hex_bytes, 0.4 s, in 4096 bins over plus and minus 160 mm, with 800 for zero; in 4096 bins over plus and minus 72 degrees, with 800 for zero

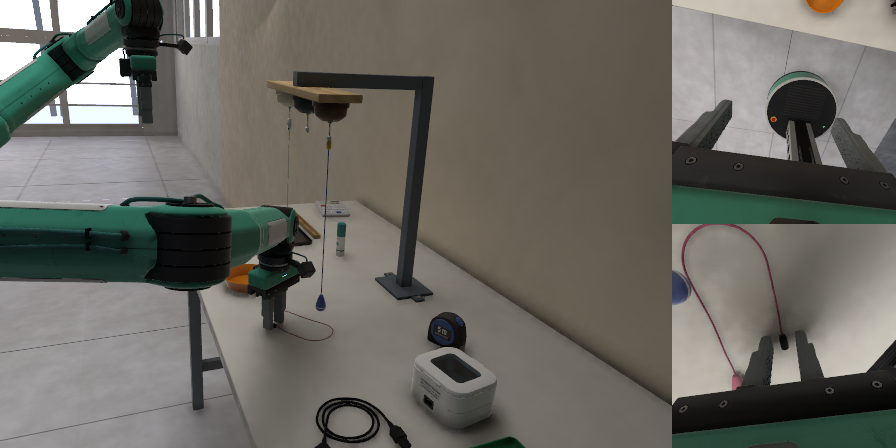R -100 531 944, 0 100 -1, -53 -1 -84, 25. L -404 148 1128, 0 100 0, 39 0 -92, 110. Camera 548, 2 32 95, 100 -5 0

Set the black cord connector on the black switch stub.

81A809845800800800C56800800800800800800000
